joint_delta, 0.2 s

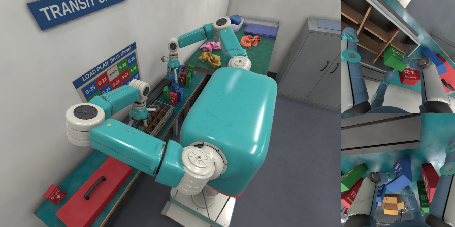R joints 90 81 -98 98 -67 72 -10, 442 -389 84, -10 14 -99, -80 -61 -1, 20, tips 0 -16 124, 96 0 109, 0 18 124, -93 0 112. L joints 102 35 -90 107 -81 87 -97, 387 96 103, 3 24 -97, -99 12 0, 28, tips 0 20 124, 87 0 115, 0 -22 124, -91 0 113. Torso joints 429. Base. Camera -2 472 744, 33 -60 -73, -88 -47 -2

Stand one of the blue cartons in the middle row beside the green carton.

R524511514503512536505484t500505498i495500504m500492497r501500500 L504550511518510508480501t500501499i507500495m500501499r496500497 B500500500
